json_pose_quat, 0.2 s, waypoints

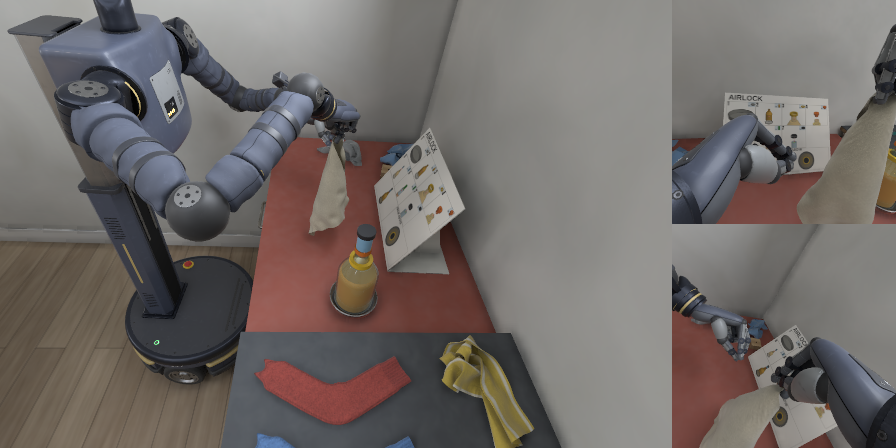R 544 -52 1126, 9 24 -97, 65 72 24, 0, tips 16 53 121, 26 52 126, 5 37 119, -10 43 56, -22 42 51. L 545 76 1018, 32 -71 -63, -94 -16 -30, 0, tips 14 -42 124, 24 -48 125, 6 -50 125, -10 -41 64, -21 -40 58. Base. Camera 508 -848 1572, 5 72 -69, 100 0 8
{"right": {"position": [0.544, -0.052, 1.126], "rotation": [0.001, 0.350, 0.928, 0.127], "gripper": 0.000, "thumb": [0.016, 0.053, 0.121], "index": [0.026, 0.052, 0.126], "middle": [0.005, 0.037, 0.119], "ring": [-0.010, 0.043, 0.056], "little": [-0.022, 0.042, 0.051]}, "left": {"position": [0.545, 0.076, 1.018], "rotation": [0.157, 0.648, -0.628, 0.402], "gripper": 0.000, "thumb": [0.014, -0.042, 0.124], "index": [0.024, -0.048, 0.125], "middle": [0.006, -0.050, 0.125], "ring": [-0.010, -0.041, 0.064], "little": [-0.021, -0.040, 0.058]}, "base": [0.000, 0.000, 0.000]}

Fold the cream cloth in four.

{"right": {"thumb": [0.021, 0.086, 0.098], "index": [0.017, 0.028, 0.114], "middle": [0.003, 0.026, 0.111]}, "left": {"rotation": [0.157, 0.648, -0.627, 0.403], "thumb": [0.014, -0.044, 0.124], "index": [0.024, -0.050, 0.125], "middle": [0.006, -0.049, 0.125], "ring": [-0.010, -0.041, 0.063], "little": [-0.021, -0.040, 0.057]}}
